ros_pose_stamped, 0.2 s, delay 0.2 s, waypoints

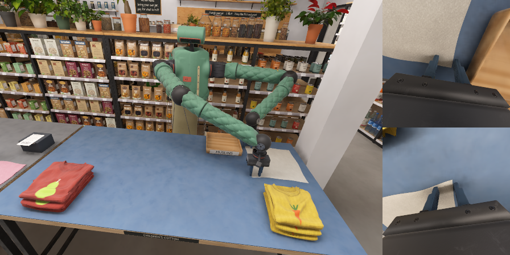R 928 234 14, 2 5 -100, -29 -96 -5, 37. L 671 314 13, 2 5 -100, -28 -96 -5, 36. Base. Camera 1597 -281 711, -85 18 -49, 18 98 5
right_pose: {position: {x: 0.9282, y: 0.2340, z: 0.0135}, orientation: {x: -0.989, y: 0.147, z: -0.004, w: 0.027}}
right_gripper: {position: 0.0366}
left_pose: {position: {x: 0.6708, y: 0.3137, z: 0.0134}, orientation: {x: -0.989, y: 0.143, z: -0.005, w: 0.025}}
left_gripper: {position: 0.0363}
base: {forward: 0.0000, left: 0.0000, turn_left: 0.000}

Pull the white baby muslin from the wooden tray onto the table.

right_pose: {position: {x: 0.9283, y: 0.2361, z: 0.0106}, orientation: {x: -0.989, y: 0.147, z: -0.004, w: 0.027}}
right_gripper: {position: 0.0296}
left_pose: {position: {x: 0.6709, y: 0.3150, z: 0.0098}, orientation: {x: -0.989, y: 0.143, z: -0.005, w: 0.025}}
left_gripper: {position: 0.0294}
base: {forward: -0.0003, left: 0.0009, turn_left: 0.001}
